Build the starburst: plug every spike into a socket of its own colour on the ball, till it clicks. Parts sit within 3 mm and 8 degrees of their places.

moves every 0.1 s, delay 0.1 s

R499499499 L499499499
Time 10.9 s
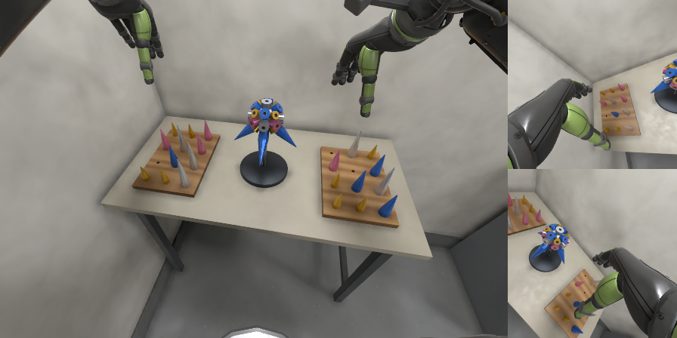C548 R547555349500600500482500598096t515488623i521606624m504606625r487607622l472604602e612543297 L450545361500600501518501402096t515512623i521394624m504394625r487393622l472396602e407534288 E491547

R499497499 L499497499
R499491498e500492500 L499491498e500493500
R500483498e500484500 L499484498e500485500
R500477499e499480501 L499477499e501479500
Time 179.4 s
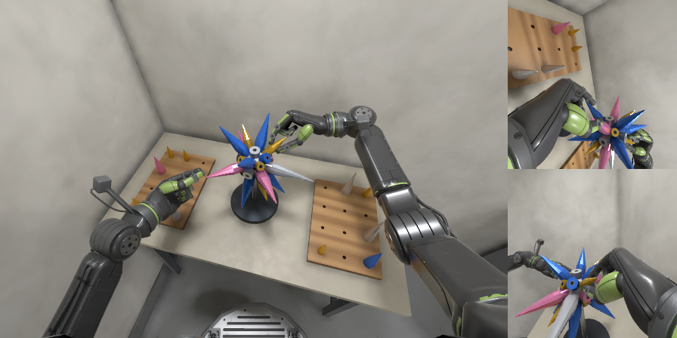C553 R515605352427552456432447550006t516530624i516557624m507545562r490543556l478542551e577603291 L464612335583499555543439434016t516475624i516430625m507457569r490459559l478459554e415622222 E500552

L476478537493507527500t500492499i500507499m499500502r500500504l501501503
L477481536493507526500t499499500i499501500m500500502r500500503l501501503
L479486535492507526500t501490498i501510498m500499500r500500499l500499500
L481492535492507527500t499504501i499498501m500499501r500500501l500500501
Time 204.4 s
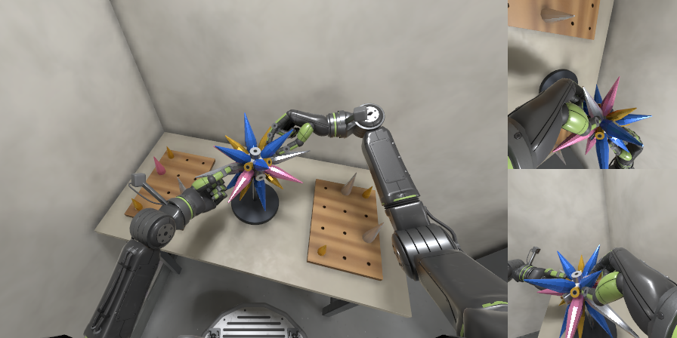C553 R514603349429556457433466566012t517526625i516561624m506545562r490543556l478541551e581607284 L483616337575482564519414453009t514469624i515434625m506455562r490457556l478459551e431628226 E500552

L502500492
R499498502501498499500
R500498501t500533487i505475489
R500498501500501500500
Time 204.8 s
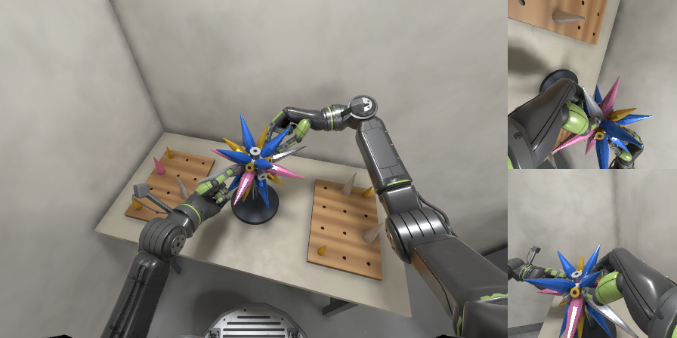C553 R514603350434557451427466559012t517526625i516561624m506545562r490543556l478541551e578603291 L484616336569482570523414455009t514469624i515434625m506455562r490457556l478459551e438628221 E500552

hold
hold
R502497502t500526492i504480493 L498500496t503478492i504524491
R503495502t500509498i501493498 L497500495t501492498i501508498
R506491504t500499500i500501500 L494500494t500501500i500499500
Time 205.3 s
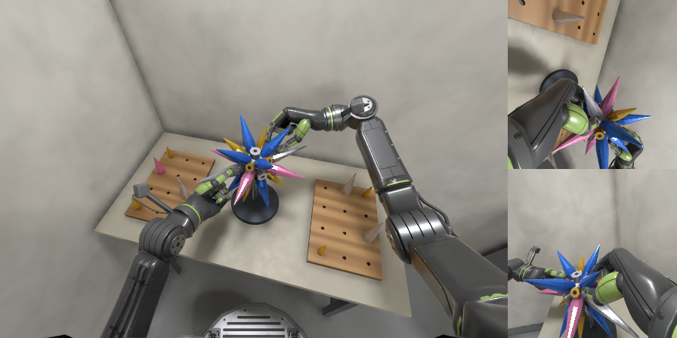C553 R514603350433556451427466560012t517526625i516561625m506545562r490543556l478541551e578603290 L484616336569482570523414455009t514469624i516434625m506455562r490457556l478459551e437628221 E500552

R511485505t500497500i499503500 L489500492500499500500t500503500i499497500
R519477508t500495500i499506500 L483499490t500505500i500495500
R524471509499501501500t499496500i499506501m500499505r500498503l500500503 L478499489t501507500i500495499m500501505r500502503l500501502
R527469504493506504500t499499500i500505501m500499504r500499503l500499503 L471500487i500499500m500501506r500501503l500502505
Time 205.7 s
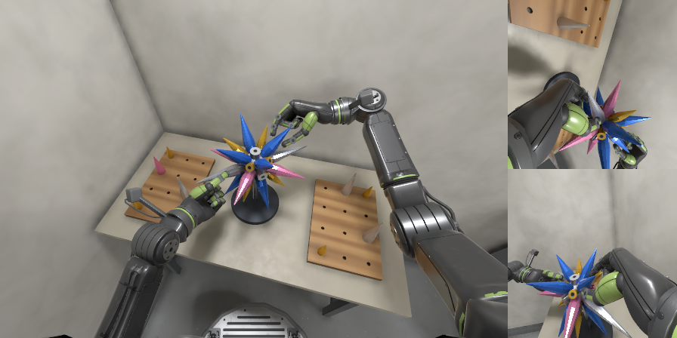C553 R520596354433556452428465560018t517522625i515565625m506545563r490543556l478541551e581597294 L479616332569482570523414456015t514473624i515430626m506455563r490457556l478459551e432626217 E500552

R527470496487512507500t499501500m500499506r500498507l501498506 L464499487500501500500t501503501m500499507r500502507l500501504e459485486
R522475489484515508500t499502500i500502500r500500504l500499503 L461497493498503502500m500500506r500501504e448481498
R517480485483516509500t499500500i500502500r500500504l500500502 L461495504496505506500t501501501i500499500m500500505l501500502e443478516
R515483484482517510500m500500502r500500502l500500502 L467494521493509509500m500501504r500500502e444477540
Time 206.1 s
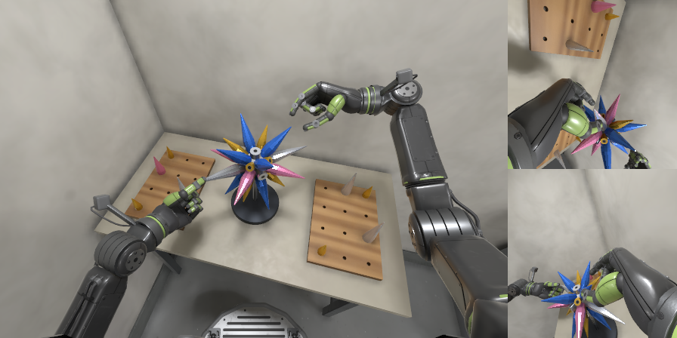C553 R530584352420540456444473578019t516522625i515570626m506543569r490541562l478540556e590602285 L463615329571486569524413457019t515477625i515429626m506456571r490459562l478460556e410618216 E500552

R514484484481518511500m500500502r500500502 L475493534492512510500t500501500m500500502
R514487485481517510500i500501500m500500502 L483493537493515510500r500500502l500500502
R514492484482517510500m500500502r500499501l501500501 L489494535494518508500r500500502
R512498484482517510500m500500502r500499501l501500501 L496496529497519504500l500500502
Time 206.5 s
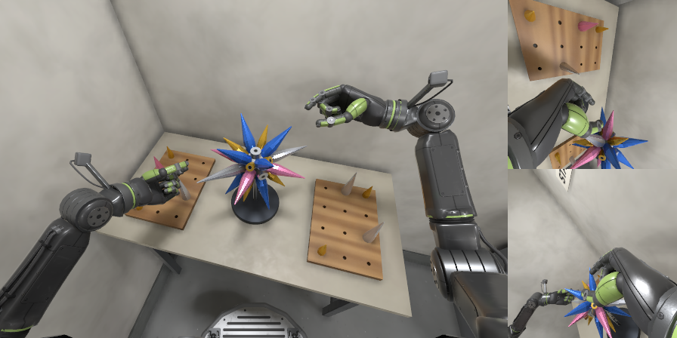C553 R536577346405517472470491595020t515522625i515571626m506543571r490541565l478540558e598609268 L454614342584504554529412461021t515478625i515428626m506456574r490459564l479461558e393607240 E500552

R509506483482517510500m500500502 L502498523499520500500
R506518483482517510500m500500502r500500501l500500501 L507501519501520497500r500501501
R503529484482517511500m500501502 L511502517504519496500
R501538485482517511500 L513503514506518495500
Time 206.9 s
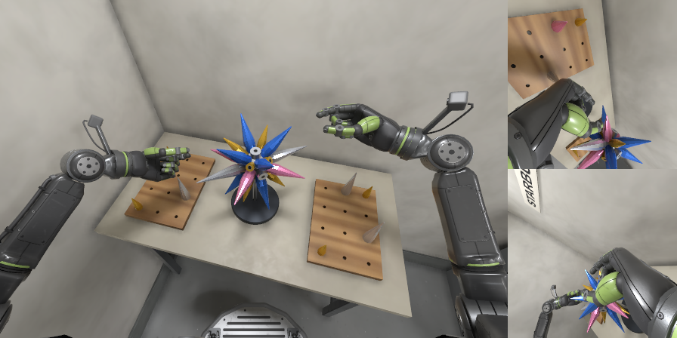C553 R539581340400498496496516599020t515522625i515572626m506543573r490541566l479539559e601615248 L455614352596504526516412455021t515478625i515428626m506456574r490460566l478461559e395605256 E500552

R499544485482516510500 L514503511507518494500
R498547484482516510500 L515504508508517493500
R498546484482517510500 L515505507508515492500
R498543485483516509500 L513504505507513493500
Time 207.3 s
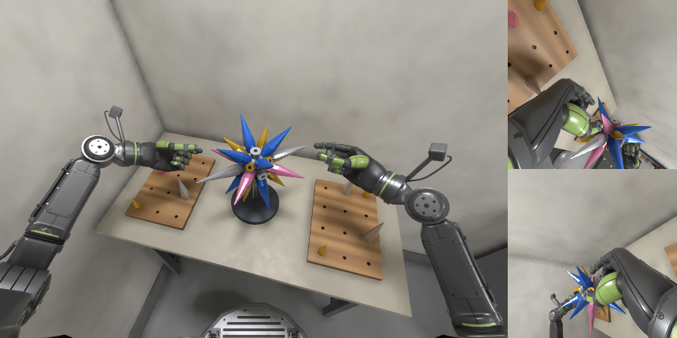C553 R539601335404485524516543589021t515522625i515572626m506544574r490541566l478539559e594620227 L461615356600493500494417444021t515478625i515428626m506456574r490460566l479461559e404607267 E500552

R497538487484514508500 L510502504506511495500
R497529490488510506500 L508502503504508497500
R498518493493507503500 L505501502503505498500
R500509497496503502500
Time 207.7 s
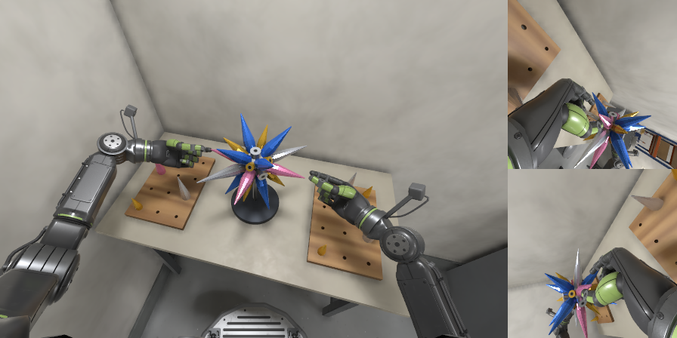C553 R539615331413483545526562574021t515522625i515572626m506544574r490541566l478539559e583623216 L465617358598486484479423440021t515478625i515428626m506456574r490460566l479461559e410607273 E500552

L501499499501501500500
R500499499500500500500 L501499499500500500500
hold
hold
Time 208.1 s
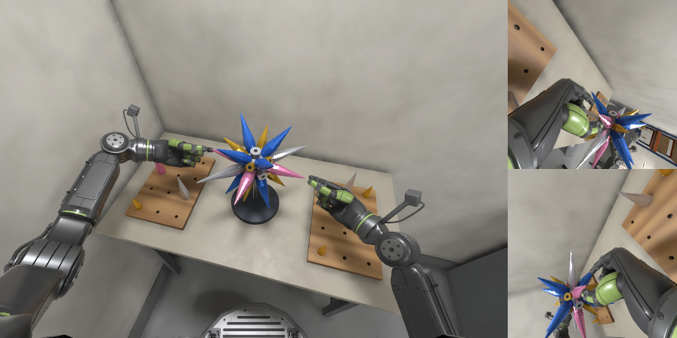C553 R539617331414483547526564572021t515522625i515572626m506544574r490541566l478539559e582623215 L465617358597486483478423440021t515478625i515428626m506456574r490460566l479461559e410607274 E500552

hold
hold
R494498501 L506499497
R486498504500500499500 L513499494
R476498508 L522498490
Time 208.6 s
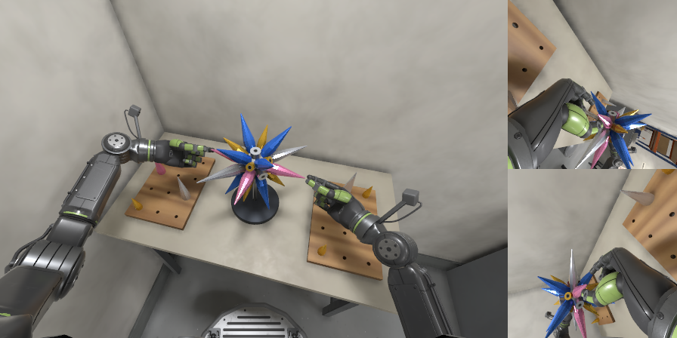C553 R535617332414483547527564572021t515522625i515572626m506544574r490541566l478539559e579624216 L468617357597486483478423440021t515478625i515428626m506456574r490460566l479461559e411608273 E500552

R470498510e483508515 L528498487
R470498510e493505517 L529499487
R474499509t500506500i500494500e497503516 L525499489t500494500i500506500
R481499507e497502513 L519498492
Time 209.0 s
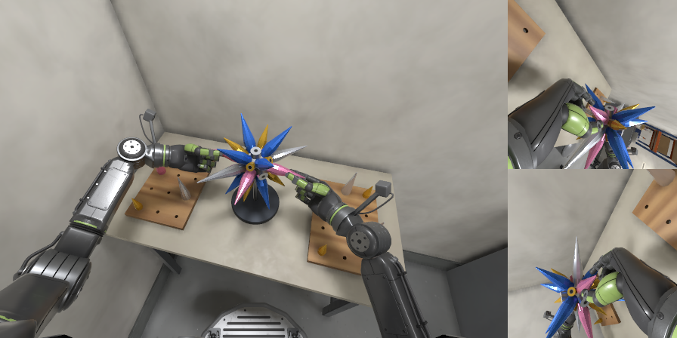C553 R523616336414483548527564572019t515523625i516571626m506544574r490541566l478539559e574627223 L480617352597486483478423440019t515477625i515429626m506456574r490460566l479461559e413612270 E500552

R487499504t500506500i500494500e497502508 L513499494t500494500i500506500
R494499501t500501500i500494500 L506499497t500495500i500506500
Ri500494500 L502499499t500500499i500506500
Rt500507498i500494498 Lt500494498i500506498
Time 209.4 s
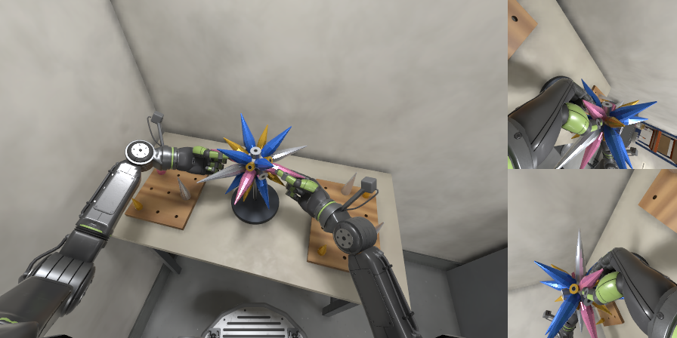C553 R520616337414483548527564572014t515525625i515565626m506544574r490541566l478539559e573627225 L483616351597485483478423440013t515474625i515435626m506456574r490460566l479461559e414612269 E500552

Rt501520494i502484494m500500497r500500498l501500498 Lt502482494i503516494m500500498r500499498l500500498
Rt503531489i505475489r500500497 Lt503470490i504525489m500500497r500500497
Rt503534487i505472487m500500497l501500497 Lt504467488i505528488m500500497r500500497l501500497
R500499500500499500500m500500497r500500497 L500499499m500500497r500500497
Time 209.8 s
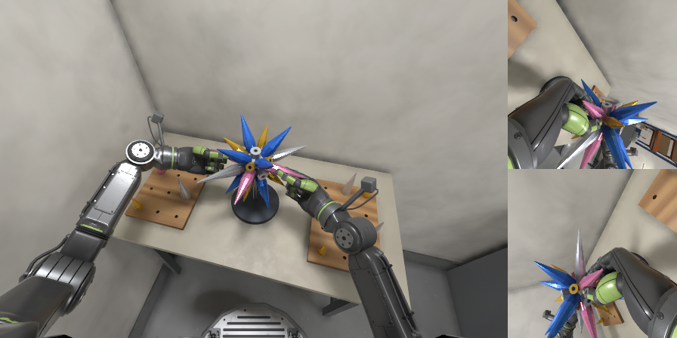C553 R519616337414483548527564572009t515528624i525560625m506544572r490541564l479540557e573627225 L483616351597485483478423440011t514472624i515437625m507456571r490460564l479461557e414612269 E500552

R501501503500496500500t504531488m500500497r500500497l501500498 L499500496500496500500m500500497r500500497l501499498
R501503505499492499500t508531488i499474488m500500497l500500498 L499500493500492501500m500500497r500500497l501499498
R501503508499487499500t509532488i500475489m500500497r500500497l500500498 L498500490500488501500i505529487m500500497r500500497l500500498
R502502512500484499500t511534487i501478490m500500497l500500498 L498500487500485500500t501471488m500500497r500500497l500500498
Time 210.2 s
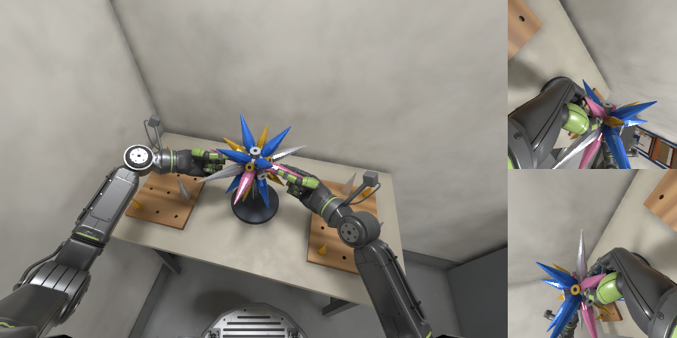C553 R520616339410483540521564574011t511526625i519559624m506544568r490540561l479540555e578627229 L483616350599486491484423438009t517470624i515436625m507456568r490460561l479460555e413614266 E500552

R502502514499483499500 L498500484500484500500
R502502514499483498500t512536486i502481491m500500497r500501497l500501498 L499499484500484500500t499473489i504531486m500500497r500499498l500499498
R501501514499483498500t513538486i503483493 L501499483500484499500
R501501514499483499500 L502499483500484499500
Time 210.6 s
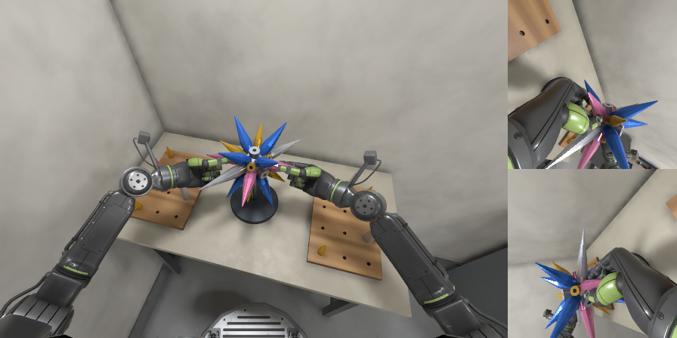C553 R520616343403483517502563577013t510522625i517556623m506545565r490541558l479540553e596619245 L482617346598487516500423436007t518467623i515436625m507456565r491459558l479459553e409617252 E500552

R500501514499483499500t514539486i502485494m500500498r500501499l500501499 L504499483500484500500t498476491i506531486m500499498r499499499l500499499
R498501514499483499500 L504498484500484500500
R496501514499483499500 L505498485500483499500
R494500513499483499500t515539485r499501499 L505497487500483499500i506533485r500499499
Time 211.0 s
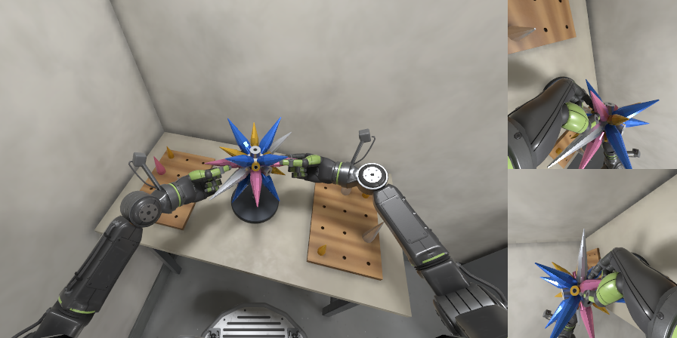C553 R520616349402483492483564575014t510522625i516556623m506546563r490542557l478541551e596615259 L483618340591488539516423438000t515455620i516445623m507455562r490459557l478458551e413621239 E500552

R493501511499485499500 L503494490501485499500t503490496i504518492m500500501r500498499
R492501508499488499500t516539485i503486494 L501497493500488499500t503488495i503517493
R491501503499492499500 L499499497500493499500t501506504i499495503m499501512r500502510l501503508
Lt500505504i499496503
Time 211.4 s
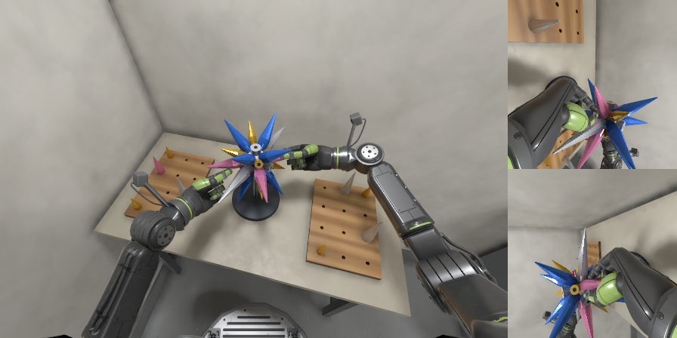C553 R519616353405484473469564570013t512523625i518557623m506546562r490542556l478541551e589611274 L483616337581486557527423442000t515457621i517447623m507456565r490458558l479459553e430628225 E500552

L498499499t500503503i499498502
Rt515538485i500484493 Lt500498501i500502501m500500503
Lt500496500i500504500
R499499499500500500500 L499499500i501505500
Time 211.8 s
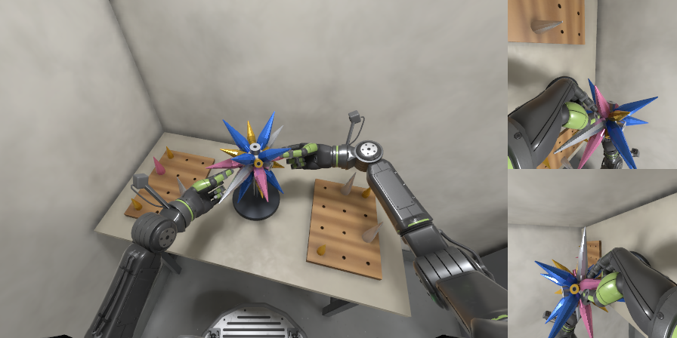C553 R519616353405484473469564571013t513523625i516558623m506545562r490542556l478541551e589611274 L483617337581486557527423442000t515460624i516445626m506456574r490460566l479461559e431628225 E500552

Rt515538485i503484495 Lt502487495i503514495m500500498r500500499l500500499
Lt503475489i505524488m500500497r500500497l500500497
Lt504469484i506531482m500500497l501500497
Rt513538484i502479492 Lt504471485i505529483m500500497r500500497
